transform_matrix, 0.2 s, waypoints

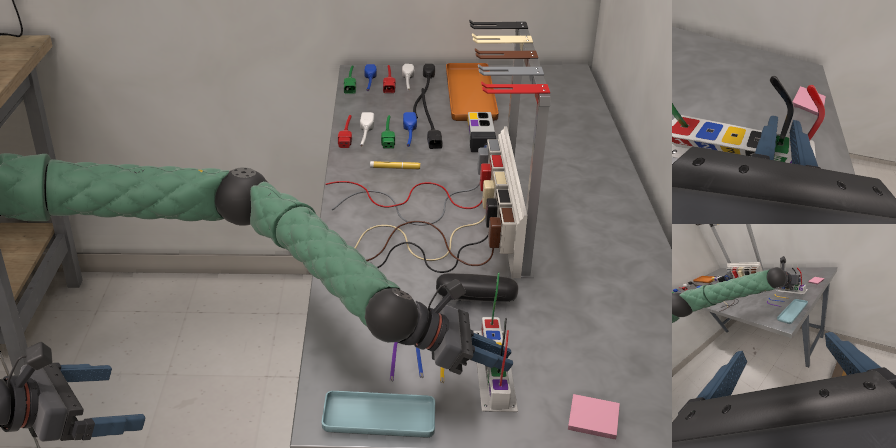R 705 -219 233, 56 72 -41, 80 -60 2, 110. L 1162 209 69, 87 26 -43, 28 -96 0, 19. Base. Camera 1311 -962 1088, -30 79 -54, 94 34 -3
right matrix: 0.230 0.798 0.557 0.705 0.342 -0.602 0.722 -0.219 0.911 0.025 -0.412 0.233; gripper: 0.110
left matrix: 0.409 0.284 0.867 1.162 0.119 -0.959 0.258 0.209 0.905 -0.003 -0.426 0.069; gripper: 0.019
base: 0.000 0.000 0.000

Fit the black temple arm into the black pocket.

right matrix: 0.229 0.798 0.557 0.705 0.343 -0.602 0.721 -0.219 0.911 0.026 -0.412 0.233
left matrix: 0.408 0.285 0.868 1.162 0.127 -0.959 0.255 0.209 0.904 0.007 -0.427 0.069; gripper: 0.000
